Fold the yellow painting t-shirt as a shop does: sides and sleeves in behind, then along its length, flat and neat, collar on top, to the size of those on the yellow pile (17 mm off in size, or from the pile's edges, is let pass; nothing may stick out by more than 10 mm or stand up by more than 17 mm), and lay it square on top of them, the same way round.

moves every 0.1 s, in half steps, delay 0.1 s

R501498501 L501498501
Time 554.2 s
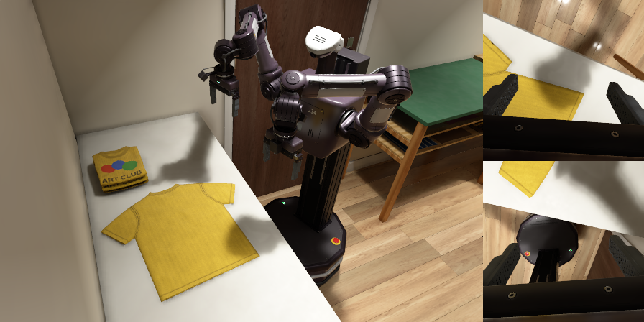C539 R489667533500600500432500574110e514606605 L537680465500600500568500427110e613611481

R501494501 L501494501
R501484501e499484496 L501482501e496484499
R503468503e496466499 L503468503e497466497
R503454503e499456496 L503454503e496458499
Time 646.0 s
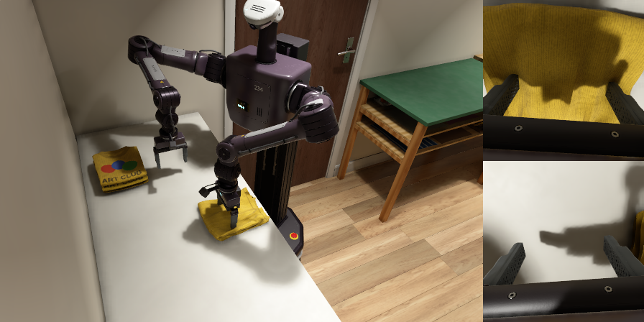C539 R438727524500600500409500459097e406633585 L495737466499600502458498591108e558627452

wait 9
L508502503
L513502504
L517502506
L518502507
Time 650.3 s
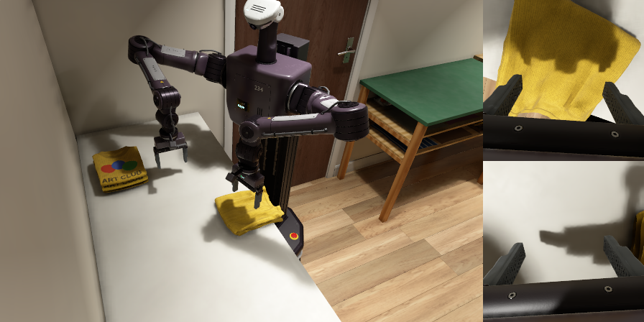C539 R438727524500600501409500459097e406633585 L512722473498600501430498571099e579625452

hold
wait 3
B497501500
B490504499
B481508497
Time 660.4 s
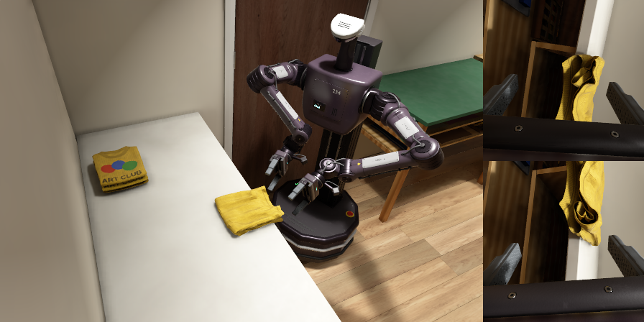C539 R535740515451525417486403479108e524660582 L555740482433529432479404481109e663681492

R494494489484496510500e493522501 L483492492485490516500e435540500
R496494490484496510500 L484492493487492516500e442542502
R496494493486496509500 L486492494487492516500e449536506
R497494494490496507500 L487492496487492513500e452538509
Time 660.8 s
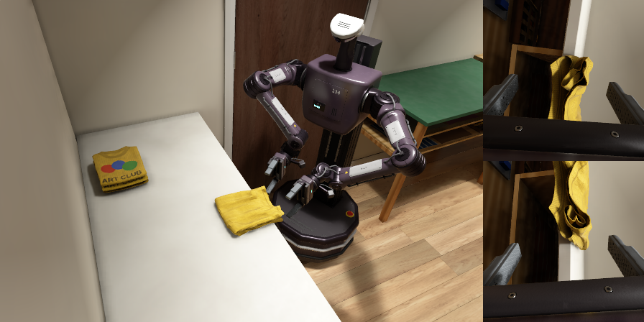C539 R534739512452514414493401488108e522665582 L551739480434516426489401489109e651689493

R497494494492498506500 L489494497489494511500e462534510
R499494496492498506500 L492494497492494509500e472526509
R500498500494498503500 L494494500494496506500e486518506
R500498503 L497496503
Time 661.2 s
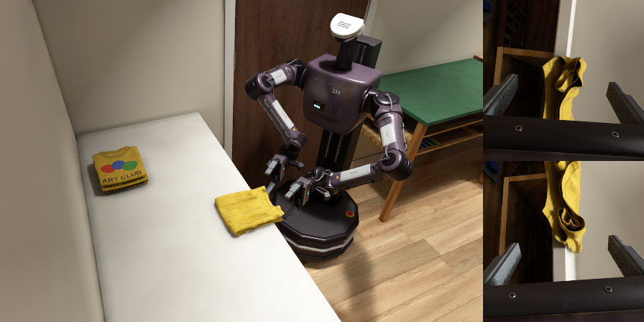C539 R533739511453507412497400494108e524666581 L549739479437507423495400494109e645695494

hold
hold
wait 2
R499498499 L497498500
R496498493 L494498494500500500497e511506500
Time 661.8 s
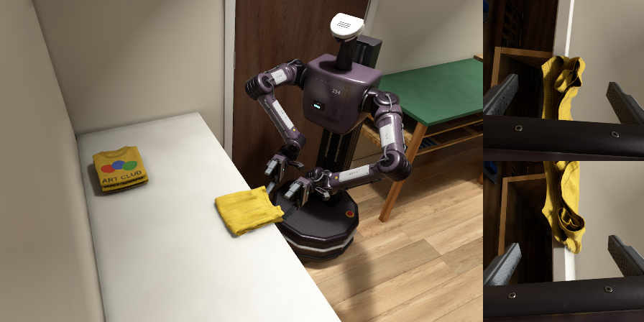C539 R533738511453507412496400494108e524665581 L549739479437507423495400495109e645696495

R494500486 L490498487e517508500
R493500482500500500495 L487498485e517506500
R489498477 L484496482501500499500e516508501
R487496473501500499491e542468483 L482498479501500499493e517512503
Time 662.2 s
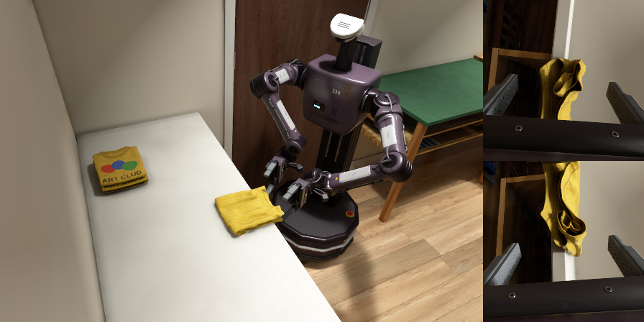C539 R531739506453507412497400494105e532660577 L546738475437508423495400494106e648697495

R486496472e534472489 L480498477
R486498472501500499497e527478493 L479496476500500500496
R486498472e514484497 L479496476
R487498473503500500497e490490507 L480498477501502499500
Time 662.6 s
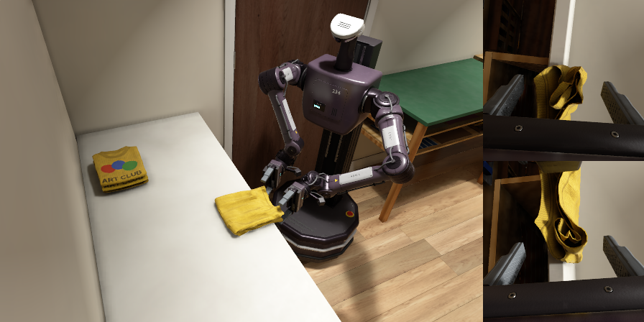C539 R527738498453508412496400493096e536655576 L542738469437508423495400494095e649698495

R490500476e475498514 L482498482
R490498482e473504513 L486498483500500500496
R493496487e482502510 L489498489
R496496490e492504503 L493496493
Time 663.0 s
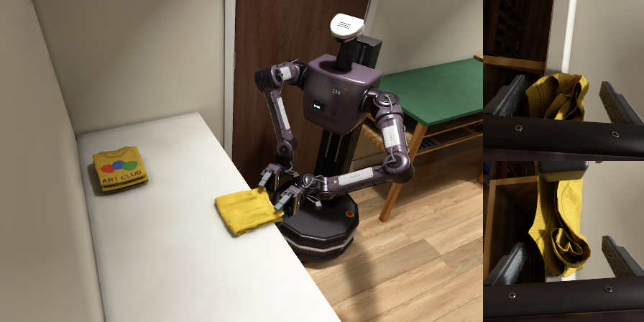C539 R525738494452509413496400492093e530655579 L538738464437509423495400493091e649698495

R499498496e497504500 L496496499
hold
hold
hold
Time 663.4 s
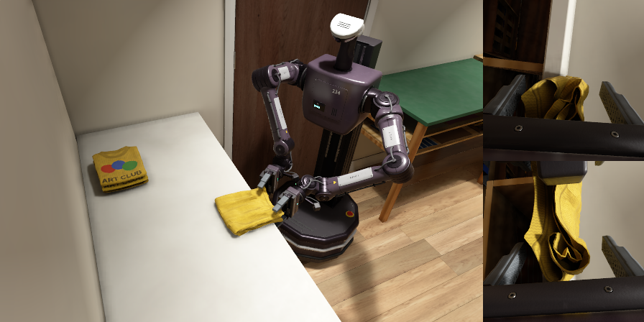C539 R525738493453509412496400492093e530656580 L537738464437509423495400493091e648698495

hold
R500496503500500500489 L501496504500500500490
R500494503500500500481 L501494504500500500482
R501494504 L503494503
R504496504499500499472 L504496504500500500473
R506496506 L504496507
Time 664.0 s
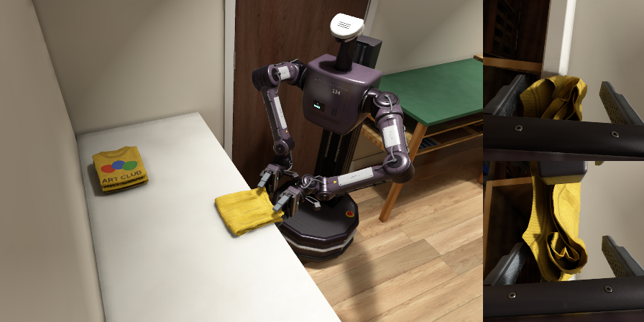C539 R525738493453509412496400492092e529655580 L538738464437509423495400493080e649697495

R506496506500500500470 L504496507499500499483
R504496504 L504496504
R504496504500500500489 L504496504500500500490
R503496506 L504494504
